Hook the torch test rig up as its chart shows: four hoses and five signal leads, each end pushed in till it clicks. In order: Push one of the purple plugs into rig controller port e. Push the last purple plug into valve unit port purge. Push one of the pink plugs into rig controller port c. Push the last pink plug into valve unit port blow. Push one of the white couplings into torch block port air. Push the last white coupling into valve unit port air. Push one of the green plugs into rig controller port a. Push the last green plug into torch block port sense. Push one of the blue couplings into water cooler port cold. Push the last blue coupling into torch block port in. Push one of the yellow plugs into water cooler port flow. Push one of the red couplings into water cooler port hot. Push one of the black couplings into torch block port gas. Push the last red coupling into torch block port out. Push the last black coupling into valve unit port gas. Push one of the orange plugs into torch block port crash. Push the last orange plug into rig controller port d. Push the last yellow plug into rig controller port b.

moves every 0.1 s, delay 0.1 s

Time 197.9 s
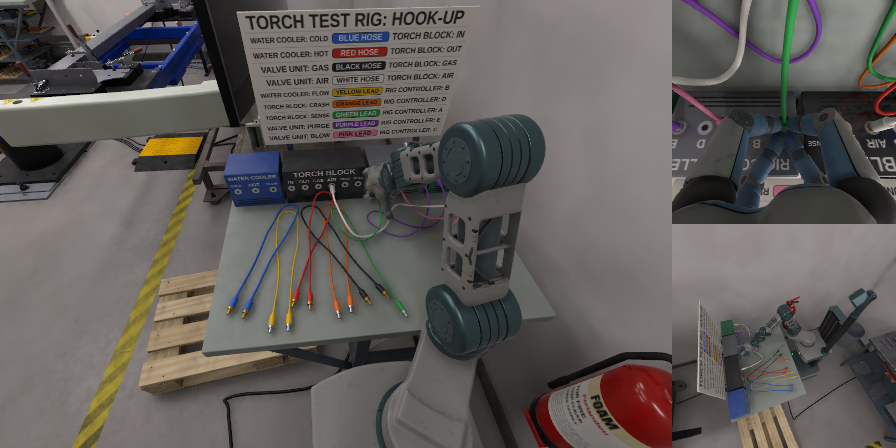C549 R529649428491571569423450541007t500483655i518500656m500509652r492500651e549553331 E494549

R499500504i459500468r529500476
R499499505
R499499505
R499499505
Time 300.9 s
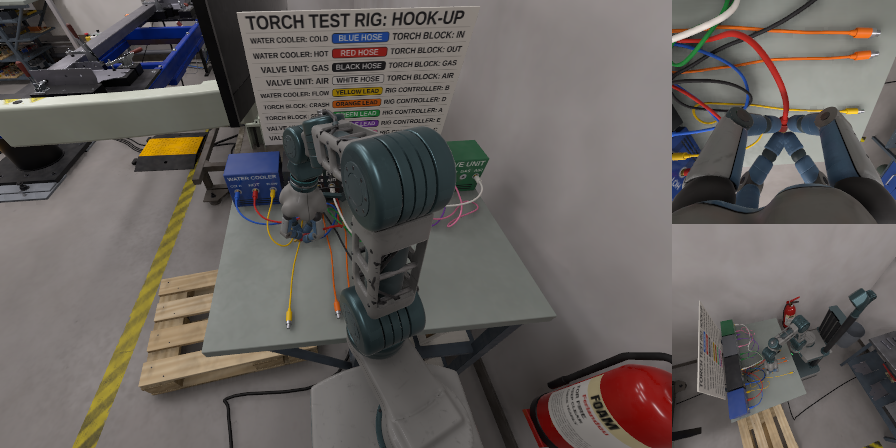C549 R476639369488599498431490428008t500482655i519500655m500508650r492500650e515547312 E494549

R499496529515535503500
R499498529515534505500e490500487
R499500529515534507500
R499502529515534509500
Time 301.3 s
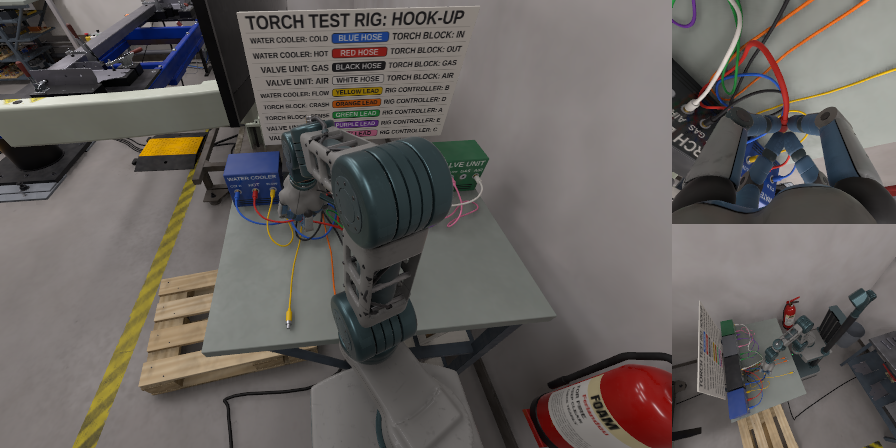C549 R475637382488596525405496470008t500482655i519500655m500508650r492500650e513547306 E494549

R499503530516533511500
R499505530516532513500
R498507529516531516500
R498509529516529518500
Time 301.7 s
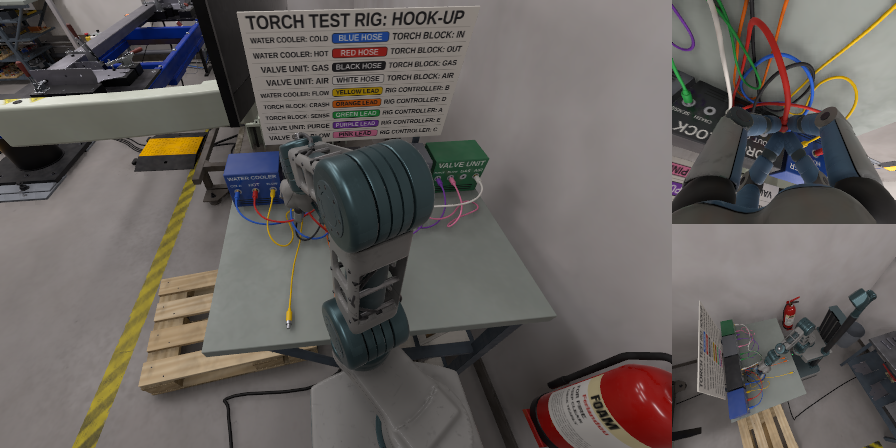C549 R475638395490586550404479516008t500482655i519500656m500508650r492500650e508547305 E494549

R499513531515526517500
R498519537512520514500
R496522537508512510500
R497520530504505505500
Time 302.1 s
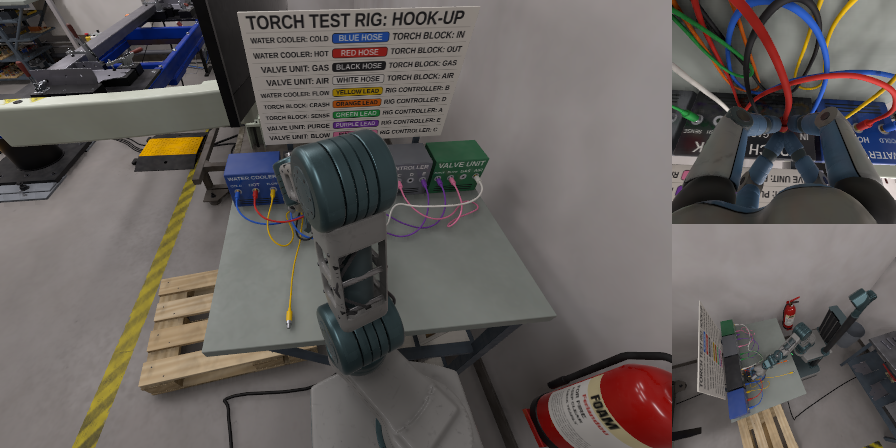C549 R474644410492573568421453540008t500482655i519500656m500508650r492500650e501549313 E494549

R499514518
R499507508
Rt500523485i463500472m500476481r524500481
Rt500519490i470500480m500483488r517500488
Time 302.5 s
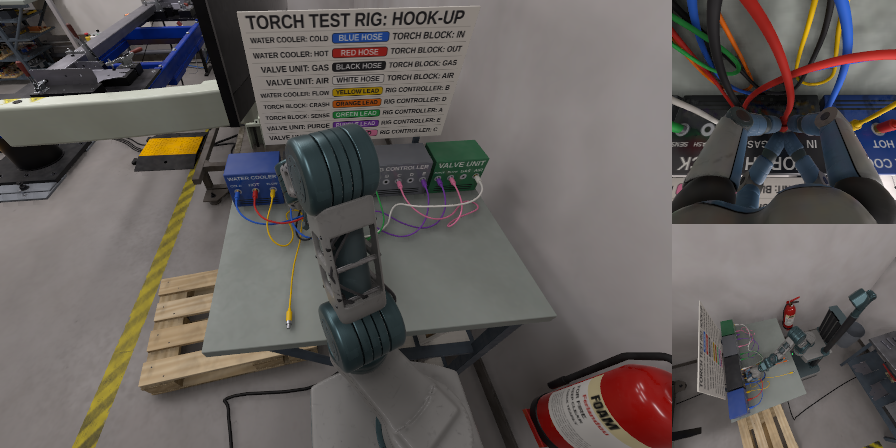C549 R473648417491571570424450541008t500482655i519500656m500508650r492500650e498553323 E494549

Rt500513493i477500486m500490493r510500493
Rt500509496i483500491m500495497r505500497
Rt500510495
hold
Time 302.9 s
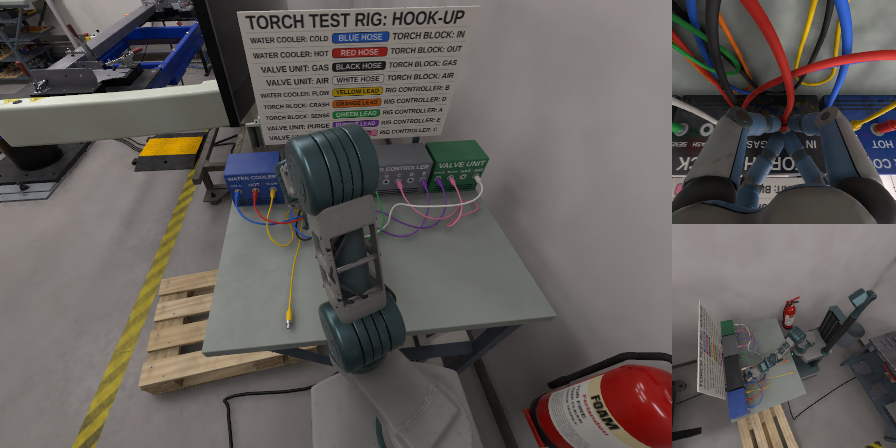C549 R473649417491571570424450541010t500481655i520500656m500510651r490500651e498553323 E494549

hold
R500500501499496500500
R499500501498492500500
R500500501498494500500t500512494i479500489m500491495r508500495
Rt500511495i482500490m500494496r506500496
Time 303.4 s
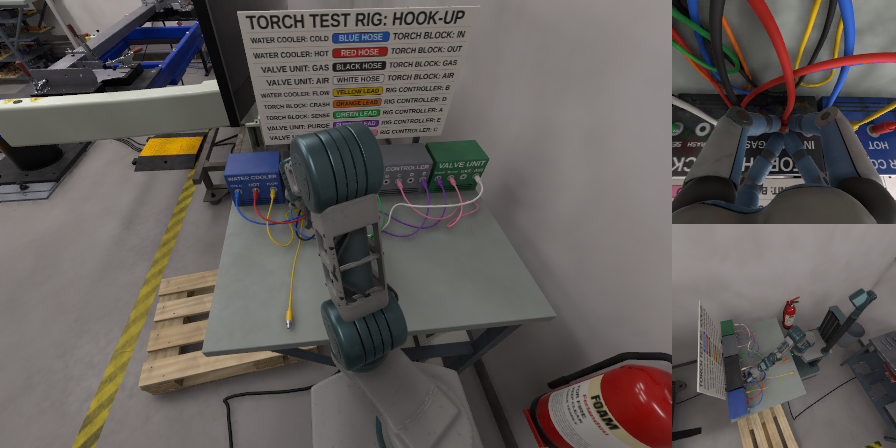C549 R472649417488572568421451537010t500481655i520500656m500510651r490500651e500553324 E494549

hold
hold
hold
hold
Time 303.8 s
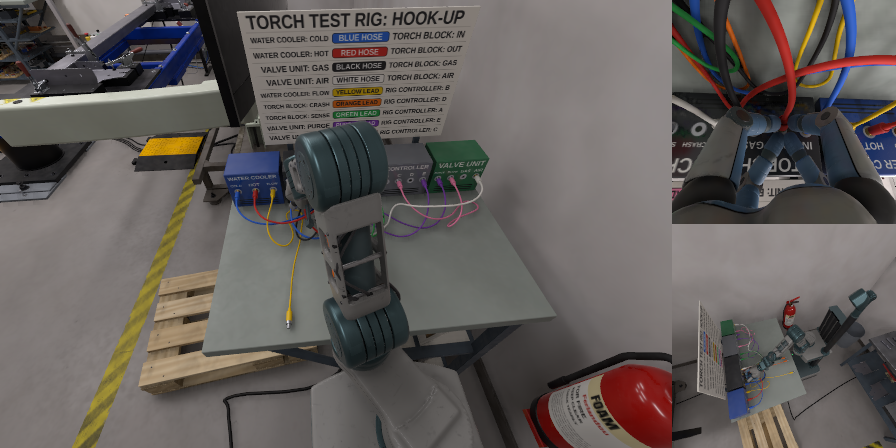C549 R472649417486573567421451536010t500481655i520500656m500510651r490500651e500553324 E494549

hold
R501499502
R502499503
R501499504
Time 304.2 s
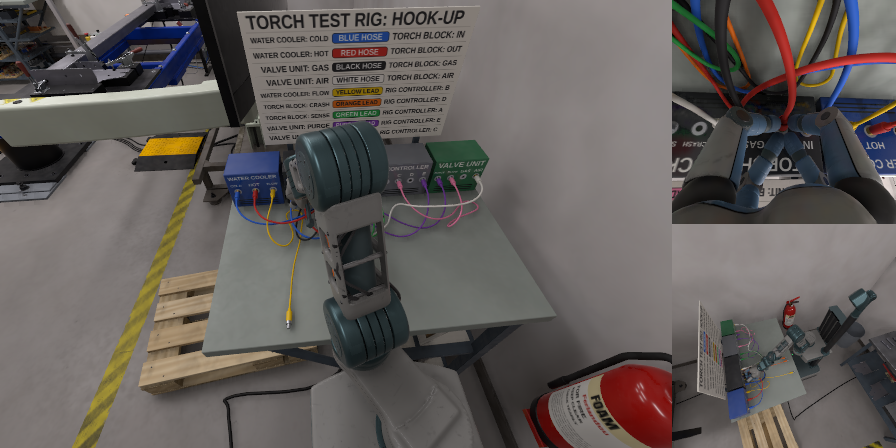C549 R472648418486573567421451536010t500481655i520500656m500510651r490500651e500553324 E494549

R500500505
R499500505
R500500504
R500499504
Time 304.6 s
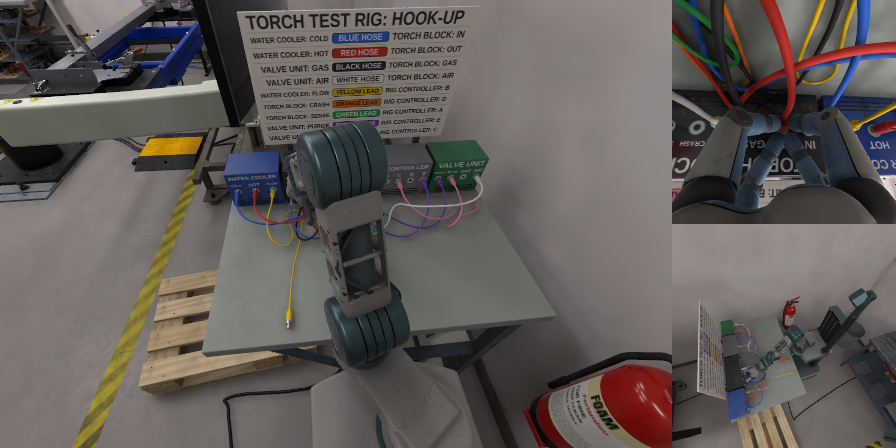C549 R472649419486573567421451536010t500481655i520500656m500510651r490500651e501553325 E494549

Rt500515493i476500487m500488494r511500494
R500500503t500518490i472500483m500484490r516500490
Rt500520488i468500479m500481487r519500487
Rt500523486i464500475m500477483r523500483
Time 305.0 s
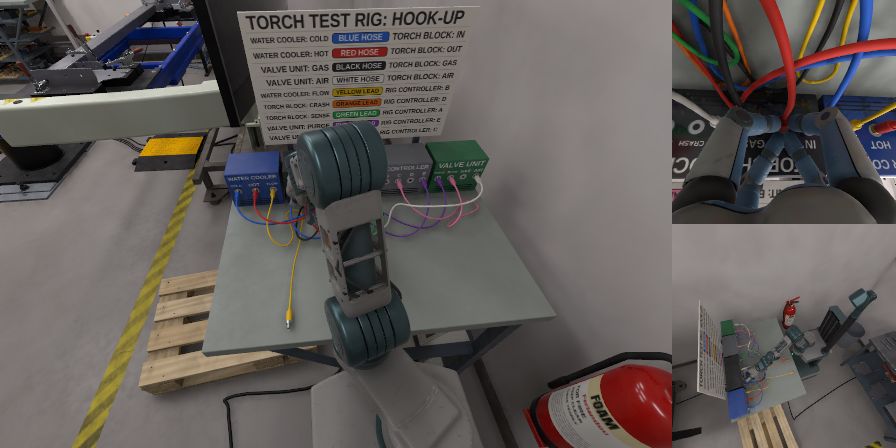C549 R472649420486573567420452537009t500482655i520500656m500509651r491500651e501553326 E494549

Rt500525484i461500471m500474479r526500480
Rt500526483i460500469m500473478r527500478
R500499502
R500499504
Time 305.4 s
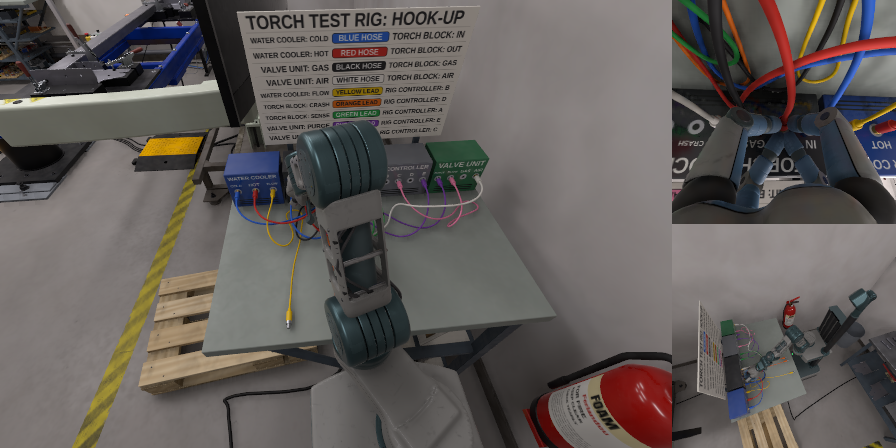C549 R472649420486573567421452537007t500483655i519500656m500508651r492500650e500553326 E494549

R500499505
R500499505
R499499506
R499500507
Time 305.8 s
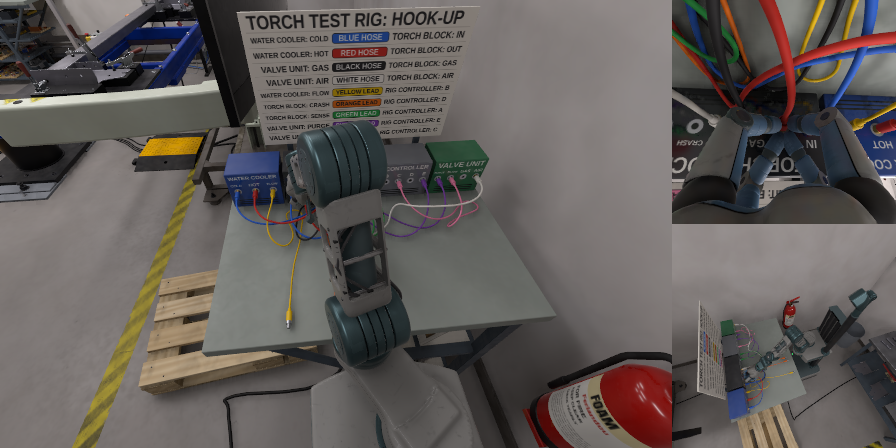C549 R472648421486573567420452537007t500483654i519500656m500508651r492500650e500554327 E494549

R500500508
R500499508
R500499509
R499500509
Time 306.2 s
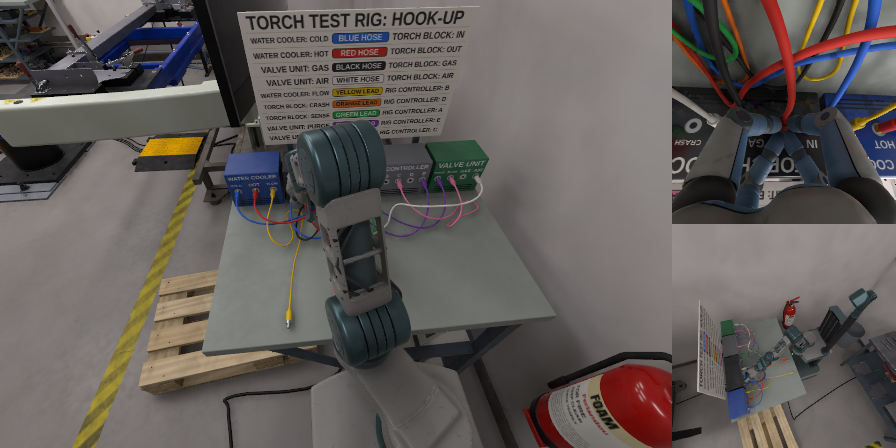C549 R472649422486574566420452537007t500483654i519500656m500508651r492500650e500554328 E494549

R499499509
R499498509
hold
R499499510
hold
